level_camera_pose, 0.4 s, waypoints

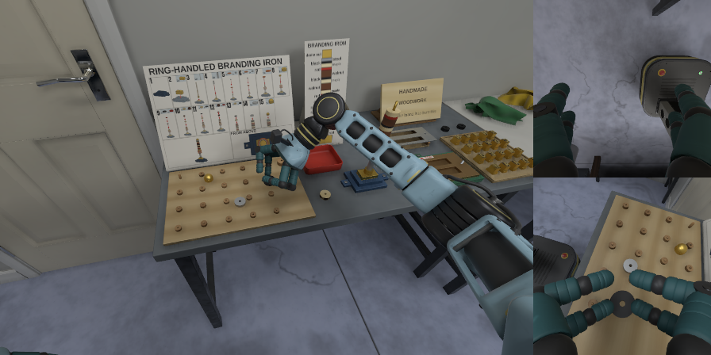R -9 421 411, -67 71 -23, -45 -15 88, 13, tips 19 -15 109, 19 14 109, -19 17 111, -19 -17 110. L -402 513 36, 0 100 0, 98 0 21, 112, tips 19 66 131, 19 -66 131, -19 -66 131, -19 66 131. Base. Head -12 45. Camera 1301, 0 71 71, 100 0 0
R498605353433571477455485588013t500500500i500500500m500500500r500500500 L400628259500600500598500521112t500500500i500500500m500500500r500500500 B500500500 E500500

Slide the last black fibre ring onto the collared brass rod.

R514589359424565504495488599013i500501500m500493495r500507495
